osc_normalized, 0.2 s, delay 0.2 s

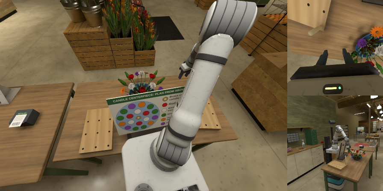R 506 -295 257, 13 5 -99, -18 98 2, 49. Base. Head -14 54. Camera -5 133 830, 57 -14 -81, -24 -97 0

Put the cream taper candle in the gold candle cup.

[-0.108, -0.191, -0.057, -0.003, -0.001, 0.002, 0.21, 0.000, 0.000, 0.000, 0.000, 0.000]
